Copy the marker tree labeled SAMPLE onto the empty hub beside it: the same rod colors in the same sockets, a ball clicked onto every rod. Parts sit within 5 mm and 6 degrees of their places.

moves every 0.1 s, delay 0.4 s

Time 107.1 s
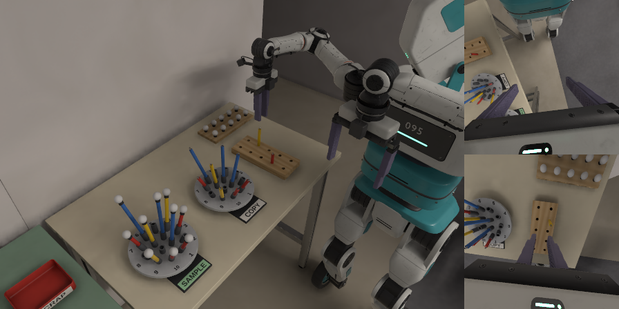C540 R526700537501600497562502578030e583644587 L577659419500600500566500425128e639603379

R500503500
hold
hold
R500510500
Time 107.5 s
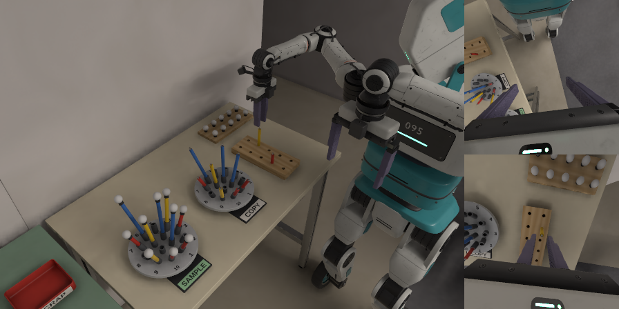C540 R526710542500600500561500579030e586643588 L577659419500600500566500425128e639603379

R500522500
R500528500e498503500
R500529500e496504499
R500527500e496502499
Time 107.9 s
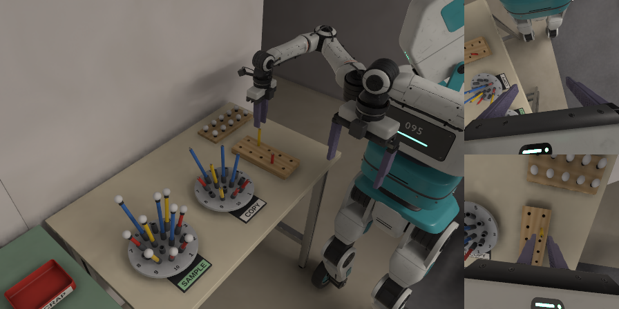C540 R526711542500600500561501579030e586643588 L577659419500600500566500425128e639603379

R500522500e496501499
R500512500
hold
hold
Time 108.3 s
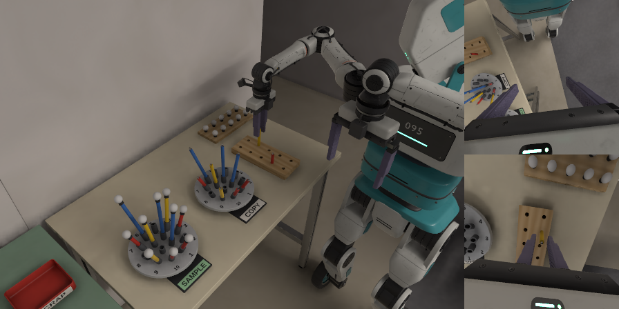C540 R526724542500600500561500579030e585644588 L577659419500600500566500425128e639603379

R500500500500500500470
hold
hold
hold
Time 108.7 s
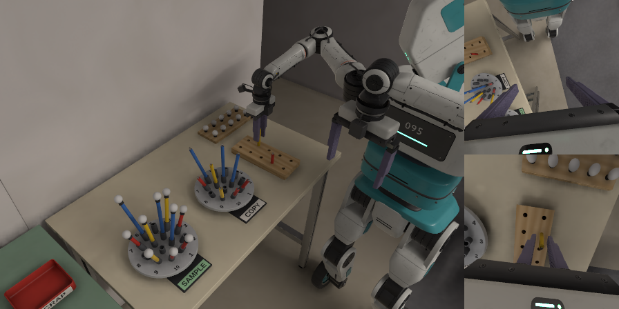C540 R526728542500600500561500579030e584644587 L577659419500600500566500425128e639603379

hold
hold
hold
hold
R500489500
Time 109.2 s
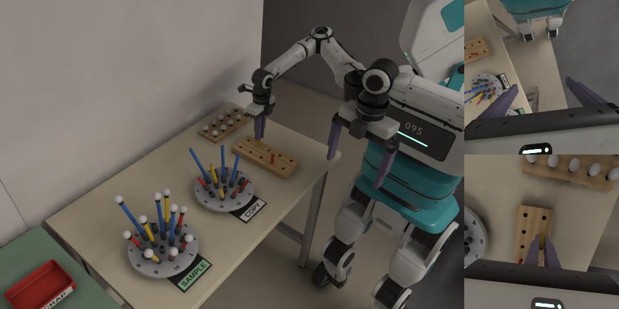C540 R526728542500600499561501579011e584644587 L577659419500600500566500425128e639603379

R499479499
R497473496499500500500
R493471492497500500500
R481479480493501500500e485506497
R470489468489501500500e473512494
R465494463487501500500
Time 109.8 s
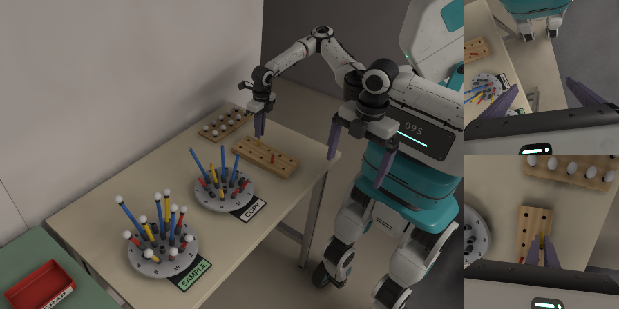C540 R525724542500600500561500579011e585644588 L577659419500600500566500425128e639603379

R465495462486501501500
R465495462486501502500
R465495463486501502500
R466495465486501502500
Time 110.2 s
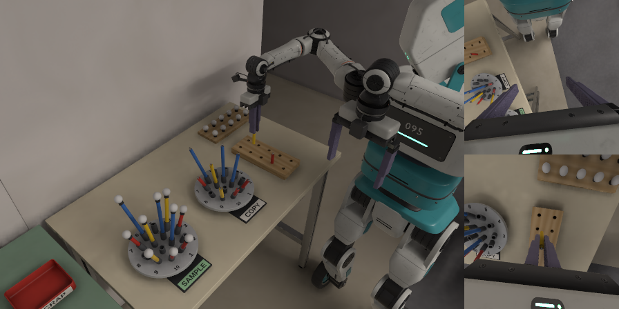C540 R518715534500599490562508578011e578646586 L577659419500600500566500425128e639603379

R470497467488501502500
R480503475492501501500
R490509484496500501500
R496508493498500501500
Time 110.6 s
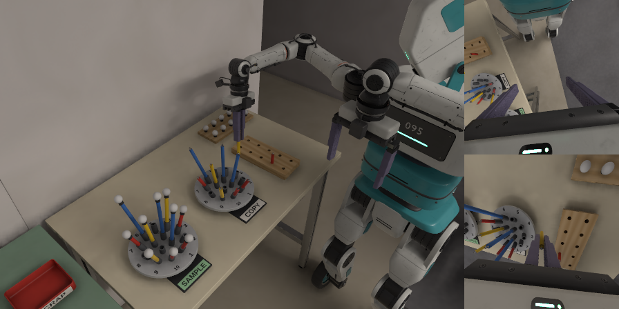C540 R503712517499595469563524574011e565649581 L577659419500600500566500425128e639603379

hold
R500500500
hold
hold
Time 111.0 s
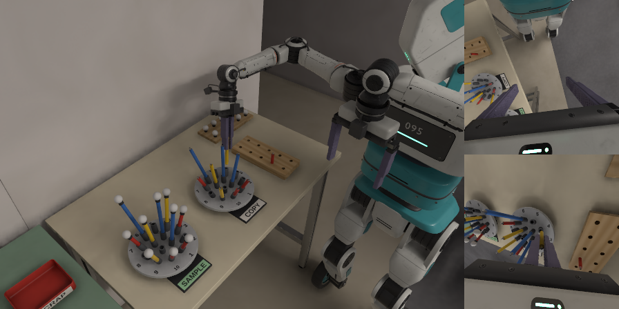C540 R494713506498590457563534570011e558650576 L577659419500600500566500425128e639603379

R500502499
R500503498
R500504498
R500505498
R500506498
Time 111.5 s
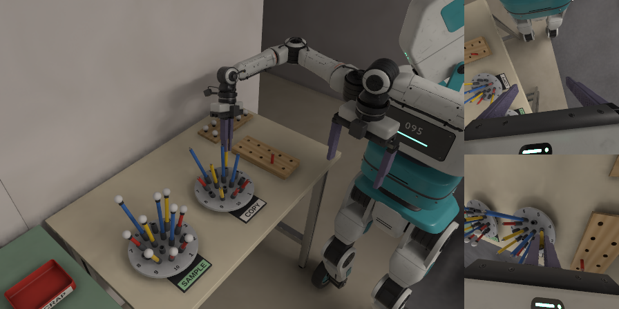C540 R493714505497590457563535569011e558650576 L577659419500600500566500425128e639603379

R500505498
R500505497
R500505497
R500505497
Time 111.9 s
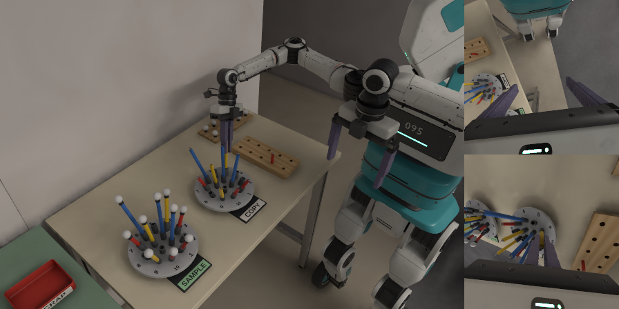C540 R493716504497590457563535569011e557650576 L577659419500600500566500425128e639603379

R500505498
R500505497
R500505497
R500505497
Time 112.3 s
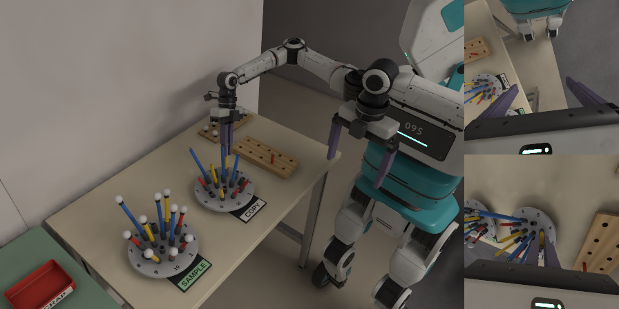C540 R493718503497590457563535569011e556650575 L577659419500600500566500425128e639603379

R500504498
hold
hold
R499500500
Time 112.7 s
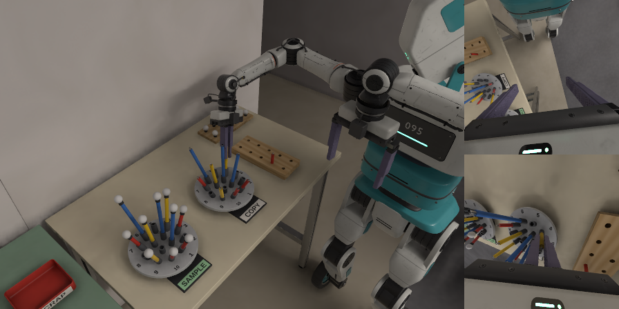C540 R493721502497590457563535569011e556650575 L577659419500600500566500425128e639603379

hold
hold
hold
R500501499500500501519
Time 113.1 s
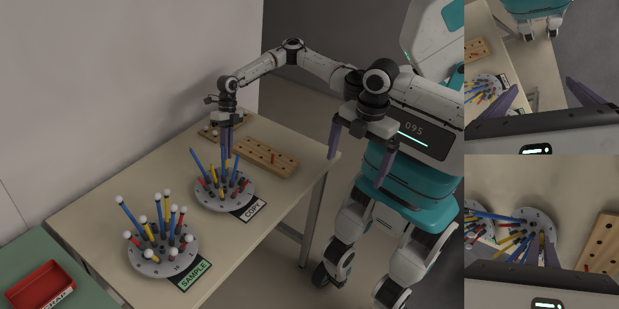C540 R493721502497590457563535569011e555650575 L577659419500600500566500425128e639603379

hold
hold
hold
R500500501
R501494503
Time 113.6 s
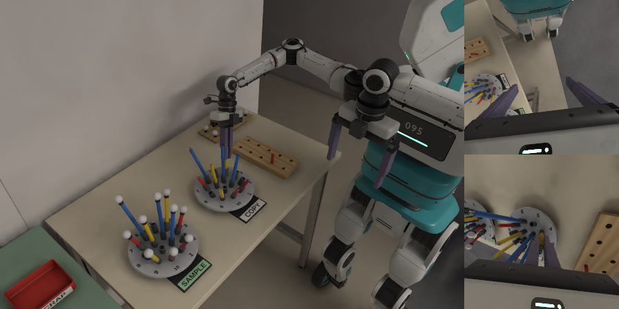C540 R493721502497590457563535570011e555650575 L577659419500600500566500425128e639603379

R501486507500500499500
R501478510
R500474512
R502472513
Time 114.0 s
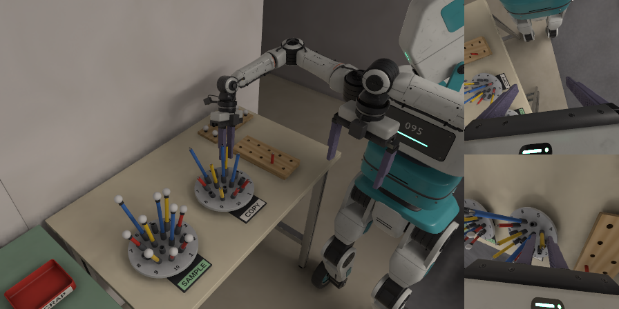C540 R493721502497590457563535570030e555650575 L577659419500600500566500425128e639603379

R505472514500500499500
R519483512502499496500
R536499508504498492500
R547510505505497490500
